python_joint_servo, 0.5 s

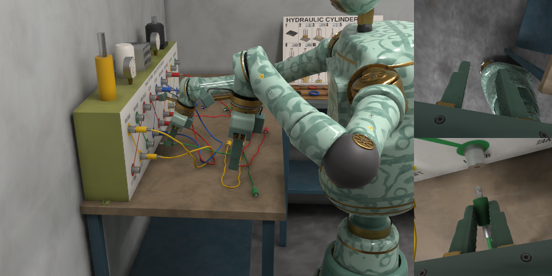R joints 64 33 -59 77 72 -87 63, 637 -236 907, 43 1 -90, 0 -100 -2, 16. L joints 77 76 -48 131 141 -131 102, 372 333 1113, 18 0 -98, 1 -100 0, 33. Torso joints 348. Base. Camera 297 1329 1586, 12 -91 -39, -99 -12 -3
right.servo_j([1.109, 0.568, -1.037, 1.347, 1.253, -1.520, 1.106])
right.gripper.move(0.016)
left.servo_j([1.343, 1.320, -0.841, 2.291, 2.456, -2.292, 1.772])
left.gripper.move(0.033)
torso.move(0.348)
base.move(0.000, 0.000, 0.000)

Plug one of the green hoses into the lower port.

right.servo_j([1.105, 0.546, -1.034, 1.290, 1.192, -1.441, 1.053])
right.gripper.move(0.000)
left.servo_j([1.342, 1.321, -0.841, 2.290, 2.456, -2.291, 1.771])
